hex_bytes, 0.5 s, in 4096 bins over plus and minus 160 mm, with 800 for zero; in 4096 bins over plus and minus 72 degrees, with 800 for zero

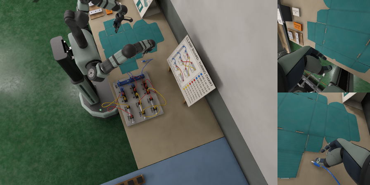R -28 1548 894, -37 84 -39, 12 46 88, 13, tips 13 22 105, 13 58 106, 5 36 62, -8 34 56. L -239 1418 1041, -33 66 -67, 27 -62 -74, 13, tips 13 -22 104, 13 -58 106, 5 -37 62, -9 -34 56. Base. Camera 2408, -4 94 34, 100 4 0

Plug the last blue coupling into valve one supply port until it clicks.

7807F88BC800800800D64800800800800800800800800800800800800800800800800800800D60800800800800800800800800800800800800800800800
